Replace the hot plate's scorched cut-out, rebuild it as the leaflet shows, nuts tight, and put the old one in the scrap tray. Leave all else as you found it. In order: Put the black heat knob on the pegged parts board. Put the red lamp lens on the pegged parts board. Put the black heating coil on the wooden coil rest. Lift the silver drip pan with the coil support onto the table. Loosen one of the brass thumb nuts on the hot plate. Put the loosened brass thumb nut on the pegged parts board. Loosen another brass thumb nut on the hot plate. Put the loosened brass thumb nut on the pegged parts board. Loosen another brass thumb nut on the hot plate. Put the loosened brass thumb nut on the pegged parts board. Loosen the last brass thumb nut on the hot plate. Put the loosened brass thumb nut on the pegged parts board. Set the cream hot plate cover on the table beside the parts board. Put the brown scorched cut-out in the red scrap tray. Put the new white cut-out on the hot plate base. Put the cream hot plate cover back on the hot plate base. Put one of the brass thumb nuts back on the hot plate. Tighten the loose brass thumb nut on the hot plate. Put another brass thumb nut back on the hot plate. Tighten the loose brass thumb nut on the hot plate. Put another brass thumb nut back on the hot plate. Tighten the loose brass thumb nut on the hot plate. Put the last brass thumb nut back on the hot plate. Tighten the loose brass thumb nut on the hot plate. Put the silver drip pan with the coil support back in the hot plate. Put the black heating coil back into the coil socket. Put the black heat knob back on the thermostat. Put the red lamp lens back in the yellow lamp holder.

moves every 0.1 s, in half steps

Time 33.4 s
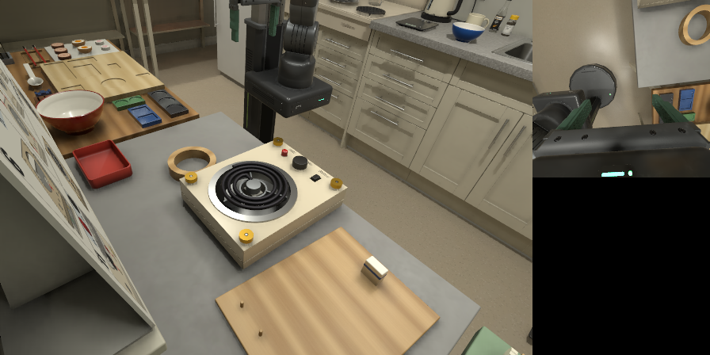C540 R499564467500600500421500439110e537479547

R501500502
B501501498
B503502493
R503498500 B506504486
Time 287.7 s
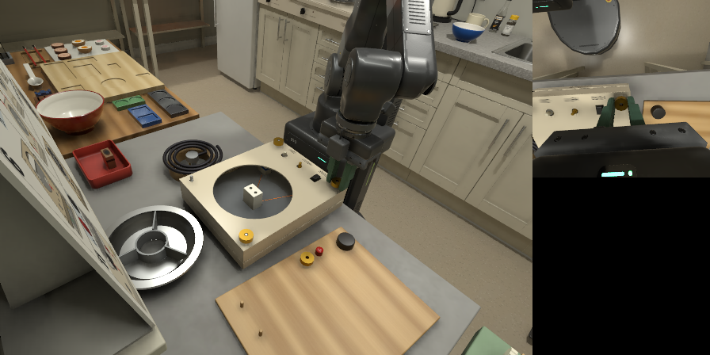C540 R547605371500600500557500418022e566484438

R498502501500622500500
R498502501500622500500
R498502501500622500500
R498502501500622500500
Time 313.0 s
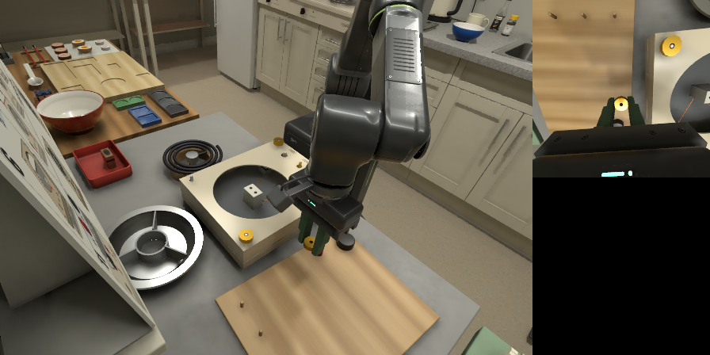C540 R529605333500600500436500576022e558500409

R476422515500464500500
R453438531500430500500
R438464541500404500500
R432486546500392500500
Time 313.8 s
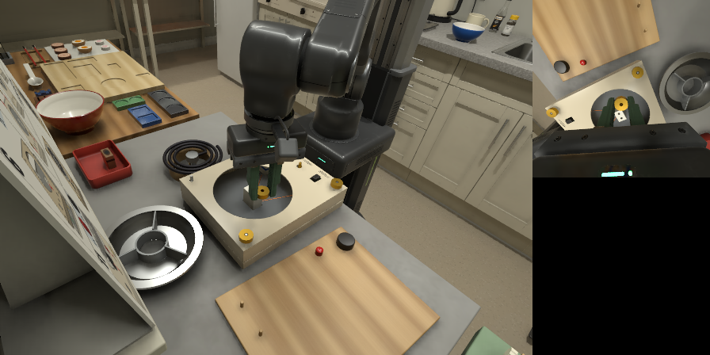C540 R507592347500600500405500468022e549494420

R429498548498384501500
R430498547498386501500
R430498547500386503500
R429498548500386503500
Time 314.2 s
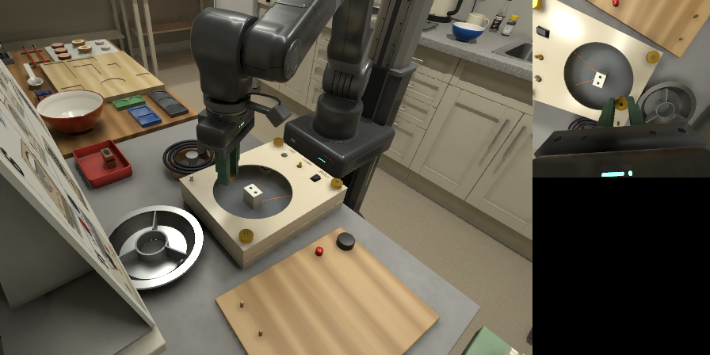C540 R490592358500600500472500404022e542494423

R429498548500386500500
R432500546500388500500
R440514540500402500500
R454528532500424503500
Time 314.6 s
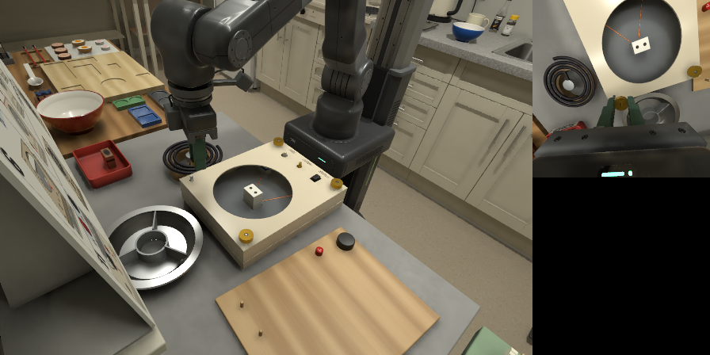C540 R475593367501600500550500413022e535495426

R474522519500456503500
R493506507500484500500
hold
hold
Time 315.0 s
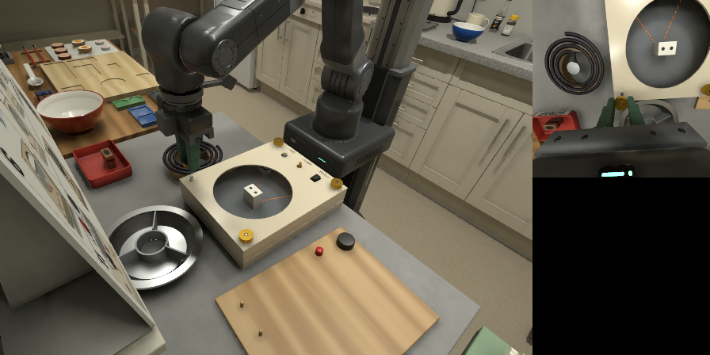C540 R472596369500600500566500425022e533496425

hold
hold
R503498500
hold
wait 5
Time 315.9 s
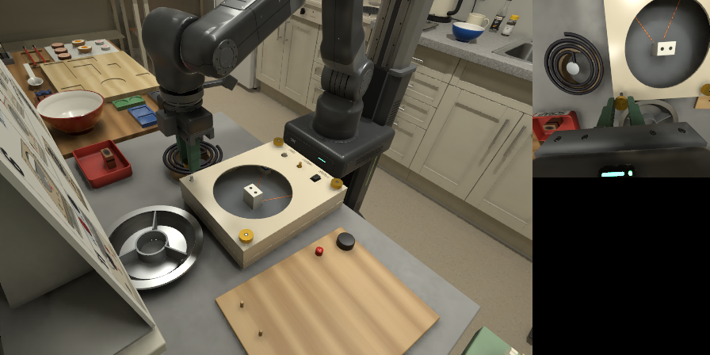C540 R472596369500600500566500425022e533496425

R501520502
R503540500
R502536499
R501520502
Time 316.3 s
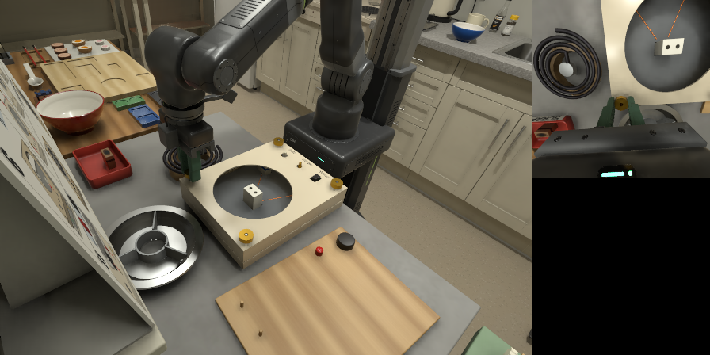C540 R472603369501600500566500425022e532498423

hold
R501502502
hold
hold
R501504502
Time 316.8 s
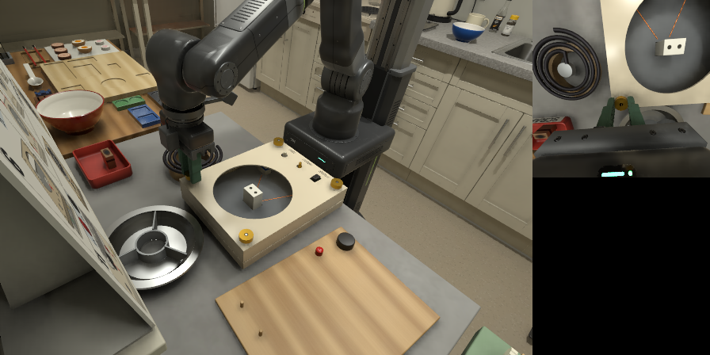C540 R472604369500600500566500425022e531498423

R501510502500508500500
R500508503500550500500
R501502502500596500500
R501502502500616500500
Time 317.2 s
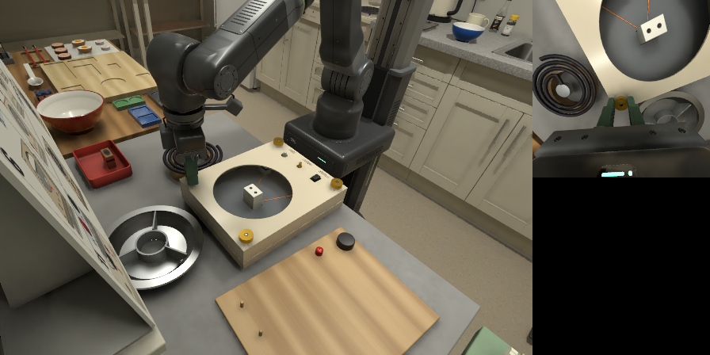C540 R472605369500600500524500403022e531498422

R501502502500620500500
R501502502500622500500
R501502502500622500500
R501502502500622500500
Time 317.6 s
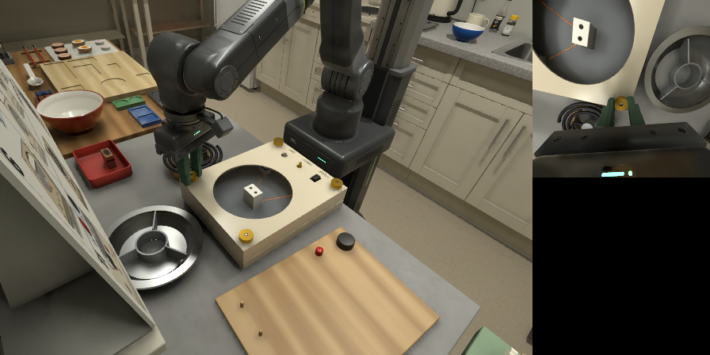C540 R472605369500600500440500420022e531498422

R501502502500622500500
R501502502500622500500
R501502502500622500500
R501502502500622500500
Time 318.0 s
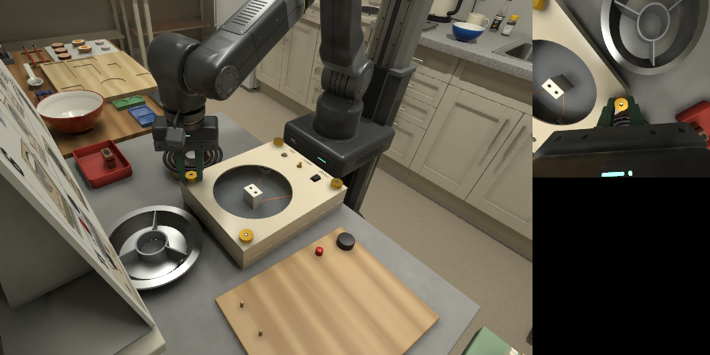C540 R472605369500600500401500486022e531498422

R501502502500622500500
R501502502500622500500
R501502502500622500500
R501502502500622500500
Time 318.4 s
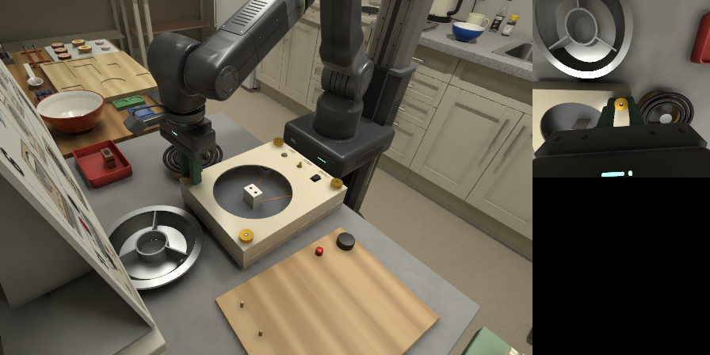C540 R472605369500600500436500577022e531498422

R501502502500620500500
R501502502500620500500
R501500502500622500500
R501500502500622500500
